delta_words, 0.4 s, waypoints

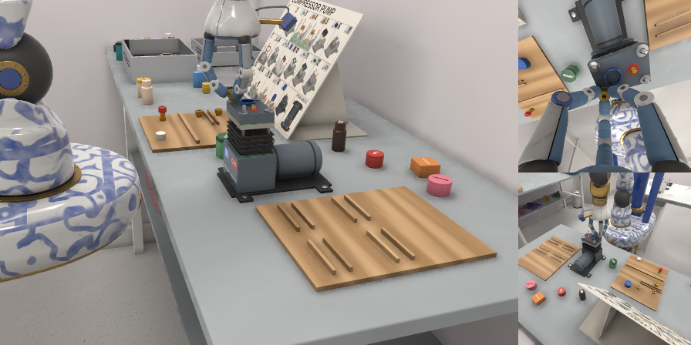R -38 242 904, 0 100 0, -51 0 -86, 13, tips 0 -15 146, 13 7 146, -12 7 146. Base. Camera 406, 1 40 92, 100 -3 0

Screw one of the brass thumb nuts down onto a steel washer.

R up 1 open 11t500494500i507504500m493503500 B500500500
